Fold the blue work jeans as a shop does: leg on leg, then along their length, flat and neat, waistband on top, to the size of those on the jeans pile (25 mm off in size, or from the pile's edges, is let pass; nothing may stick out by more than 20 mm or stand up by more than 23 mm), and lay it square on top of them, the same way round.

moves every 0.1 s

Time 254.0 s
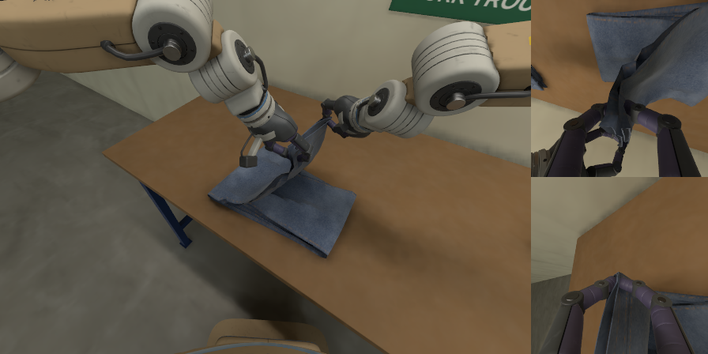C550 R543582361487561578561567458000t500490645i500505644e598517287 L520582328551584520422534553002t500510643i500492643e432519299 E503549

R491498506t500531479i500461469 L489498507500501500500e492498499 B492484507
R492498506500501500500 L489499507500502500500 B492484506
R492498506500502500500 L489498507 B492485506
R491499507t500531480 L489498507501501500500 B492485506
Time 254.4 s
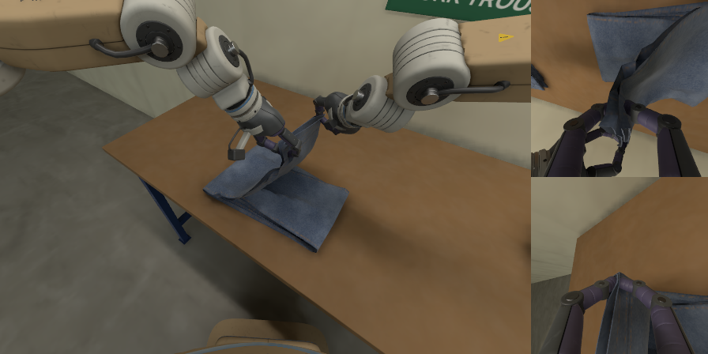C550 R539582364489561578560567456000t500490645i500505644e593517289 L515582332551584519424534555002t500510643i500492643e428519299 E503549

R490499507501501500500t500526485i500466477 L489498506 B492485506
R491498506501501500500t500525485i500467478 L489498507500501500500 B492485506
R493498506500502500500t500528483i500464474 L490498507 B492485506
R493498506t500531480i500461470 L490498507500501500500 B492485506
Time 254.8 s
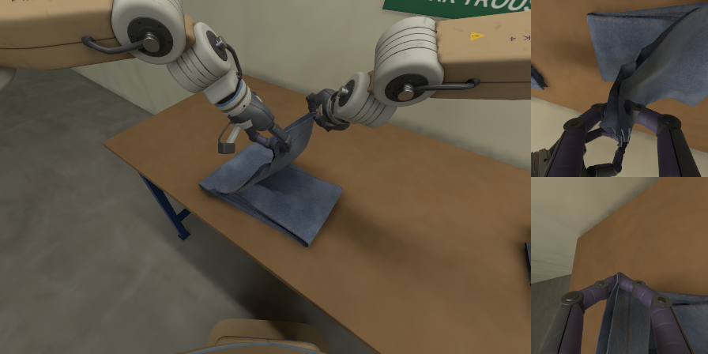C550 R535582367490561579559567455000t500490645i500505644e588518290 L511582336552584518424534556002t500510643i500492643e425519298 E503549

R492498506501501500500 L490498507 B493485506
R492498506501501500500 L491498506500501500500 B493486506
R492499507 L490498507500502500500 B492486506
R492498506500501500500 L490498506 B492486506
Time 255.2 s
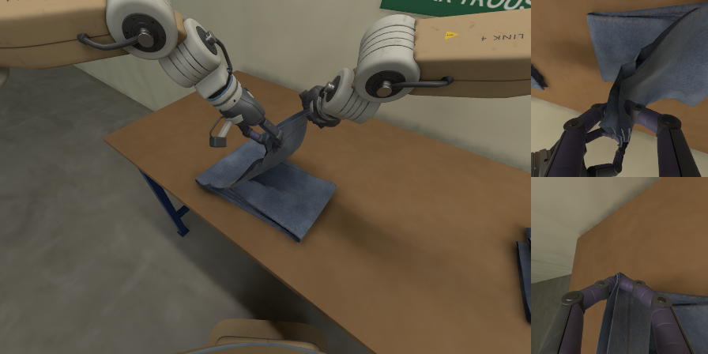C550 R531582370491561579559567455000t500490645i500505644e583519291 L507582339552584517426534557002t500510643i500492643e423520298 E503549

R493498505 L491498505 B493487505
R494499505500501500500 L492498506501501500500 B494487505
R494499506500502500500 L492498506 B494487505
R494499505 L492498506500501501500 B493488505
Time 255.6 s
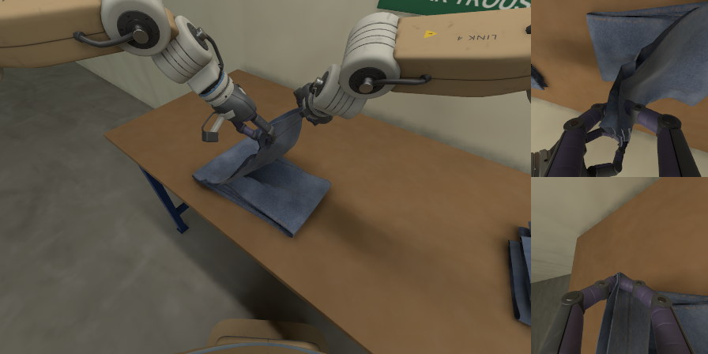C550 R528582373493561579558567453000t500490645i500505644e578520292 L503582342552584517426534559002t500510643i500492643e421520298 E503549

R494498505501501500500 L492498505 B493488505
R495498504 L492497504500501500500 B494488505
R495498505501501500500t500528483i500464474 L493498505 B494489504
R495499505500501500500t500531480i500461470 L493499506500501500500 B494489504
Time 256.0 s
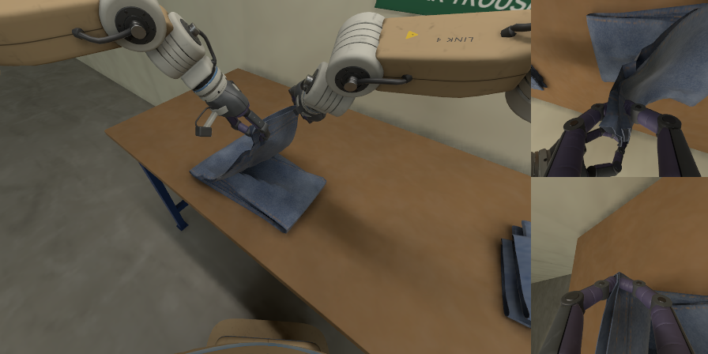C550 R526582376494561579557567453000t500490645i500505644e574521293 L500582345552584516427534559002t500510643i500492643e421520298 E503549

R496499504500501500500 L493498504 B495490504
R496499504 L494497504 B495490504
R496499504 L494498504500501500500 B495491504
R497498503500501500500 L495498503 B495491504
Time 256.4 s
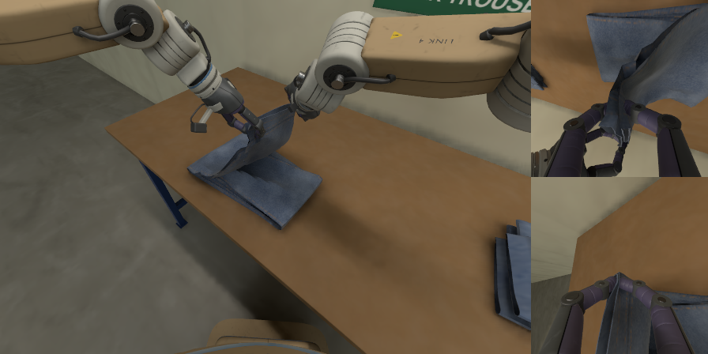C550 R523582378494561579557567452000t500490645i500505644e571522293 L497582348552584515428534561002t500510643i500492643e421520298 E503549

R497498503 L495498503 B496492503
R497498503501501500500 L495498503 B496492503
R497499503 L495498503501501500500 B496493503
R498499502 L496497502 B497494503
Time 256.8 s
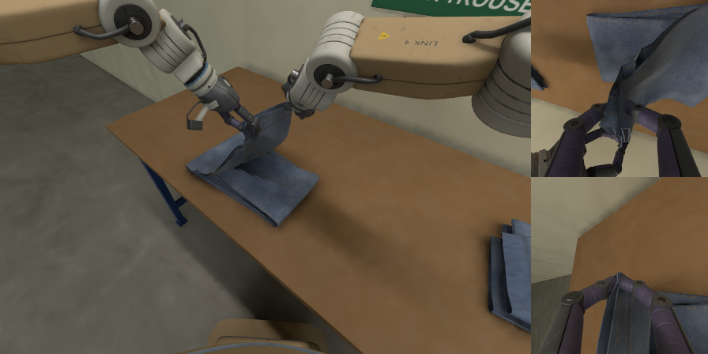C550 R521582380495561579556567452000t500490645i500505644e567523293 L495582350552584515429534561002t500510643i500492643e420520298 E503549

R498498502500501500500 L496497502 B497494502
R499498502 L497498502 B497494502
R500499501 L498498500 B497495502
R500499501 L498498500 B498496502
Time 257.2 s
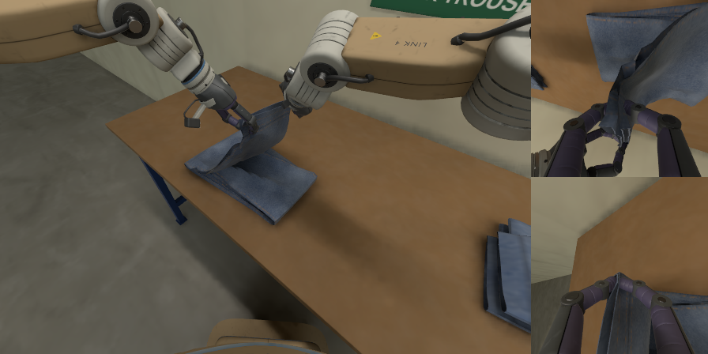C550 R520582381496561579556567451000t500490645i500505644e565524293 L494582351553584515429534562002t500510643i500492643e420520298 E503549

R499499500 L497498500500500500500 B498497502
R500499500 L498498500 B499497501
R500499500 L499498500 B499498501
L500498499 B499498501
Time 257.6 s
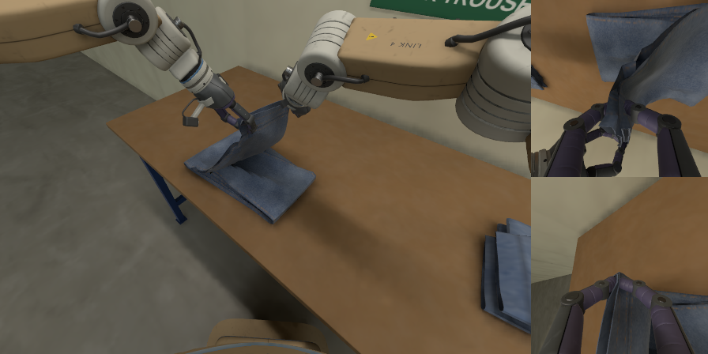C550 R519582382496561579556567451000t500490645i500505644e564524293 L493582352553584514429534562002t500510643i500492643e421520298 E503549

hold
L500497498
hold
hold
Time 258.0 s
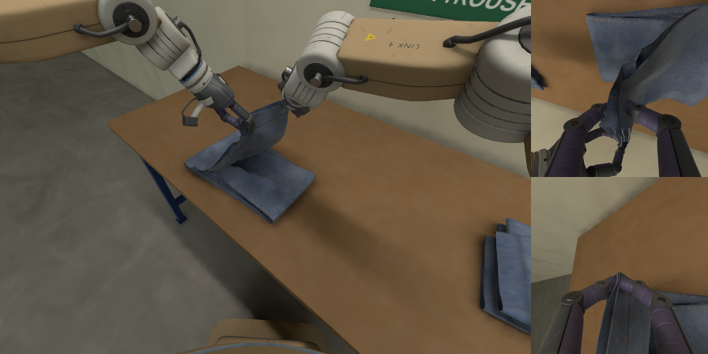C550 R519582382496561579556567451000t500490645i500505644e564524293 L493582352553584514429534562002t500510643i500492643e421520298 E503549

hold
R501498498 L501498498
L501499498
R503501497 L502501497501500501500
R505505495t500527483i500465475 L504503495502500502500
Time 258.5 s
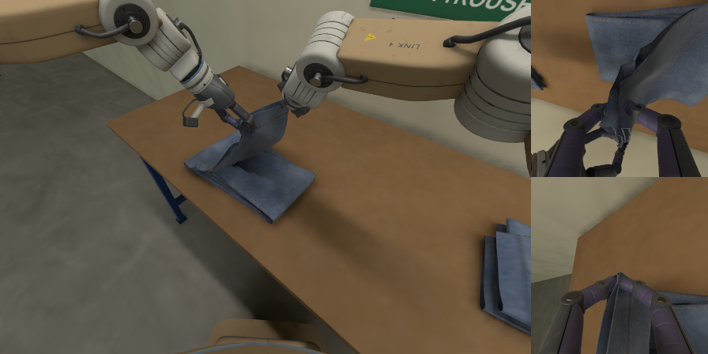C550 R520582382496561579556567451000t500490645i500505644e564525293 L493583352552584515429533562002t500510643i500492643e421520298 E503549

R506507494t500522488i500472483 L506505494503500503500
R506508494t500516492i500479489 L506506493503500503500
R507509493t500515493i500482491 L506508492503501503500
R508510493t500515493 L507509492503501504500
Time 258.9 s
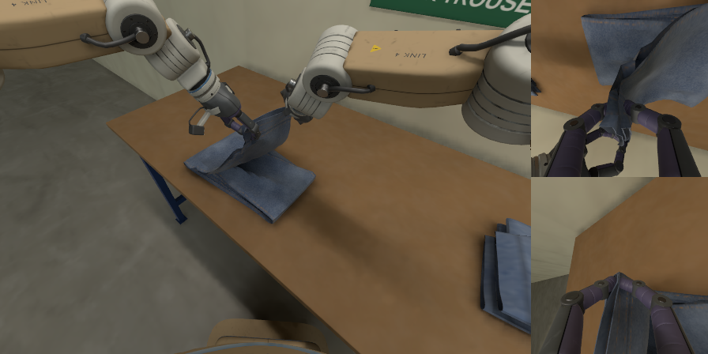C550 R522586380496561579556567451000t500489646i500505644e567526293 L495586350549586518428528564002t500510643i500492643e421521298 E503549

R508512492500501500500t500518491i500478488 L508511492504500504500
R509513492t500522488i500473483 L509512491504500504500
R509514491t500519490i500477487 L508513491504500505500
R509514491t500515493i500482491 L509513490505500505500
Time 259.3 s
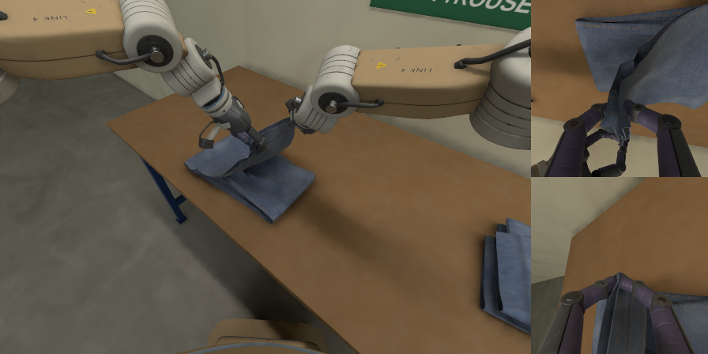C550 R525592377497561579555567451000t500489646i500505644e571528294 L499593347543588523426519565002t500510643i500492643e425522299 E503549

R510516491t500516492i500480489 L510515489506500505500
R510517490499499500500t500517491i500479488 L510517489506500506500
R510518490t500515493i500482491 L510518489507500507500
R511518490t500518491i500478488 L510517489507500507500
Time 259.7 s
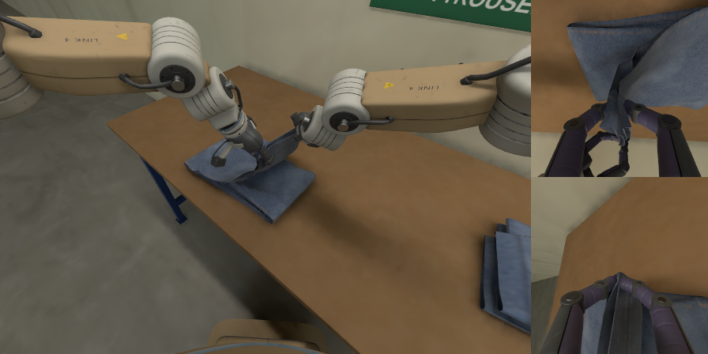C550 R529600373496561579556567451000t500489646i500505644e576531295 L503600344535589531425507566002t500510643i500492643e430524300 E503549

R511519490499500501500t500515493i500482491 L510518489507500506500
R510518491 L510519489507500506500
R509519491499499500500t500518491i500478488 L510519489507500507500
R509518491500499500500t500522488i500473483 L509517490507500506500
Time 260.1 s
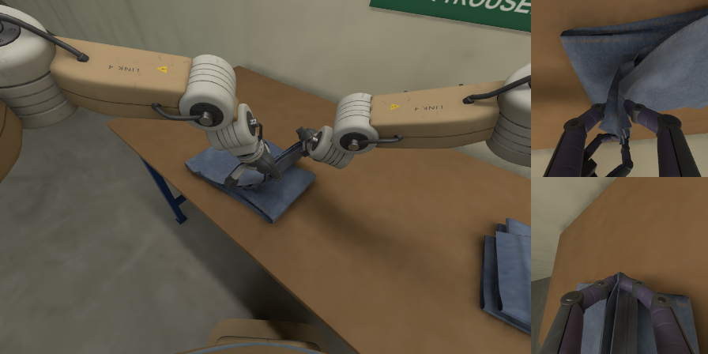C550 R533609369495562578556567450000t500489646i500505644e581535295 L507609340526588540425492566001t500510643i500492643e439527301 E503549

R508515492500499501500t500519490i500477487 L507516492506500506500e523505498
R506512494 L506513493505500505500
R505510495t500518491 L505510494505500505500
R504509495t500515493i500482491 L504510494504500504500
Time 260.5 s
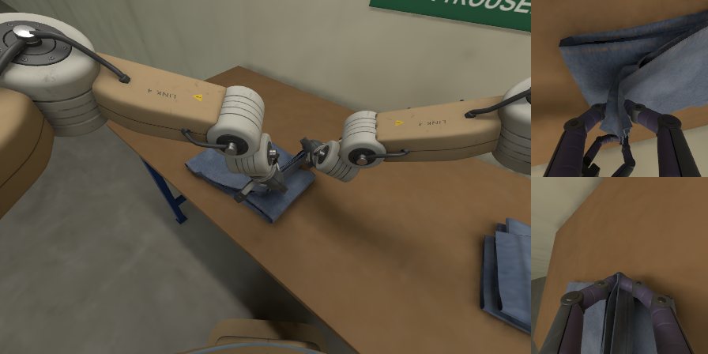C550 R536616367494562578555567451000t500489646i500505644e584539295 L510616337519586547427481565001t500510643i500492643e449530300 E503549

R504508495499499500500 L503508495504500504500
R503507496 L503506495504500503500
R502505497 L502505496504500503500
R501504498 L501504497504500503500
